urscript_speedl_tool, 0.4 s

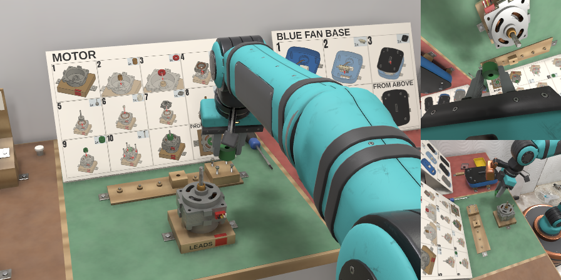R 43 488 842, -5 92 38, -99 1 -13, 32. Camera 655, 1 49 87, 100 -2 0

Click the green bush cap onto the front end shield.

speedl(in_tool([0.058, 0.093, -0.043, 0.00, 0.01, 0.01]), a=5)
rq_move(255)
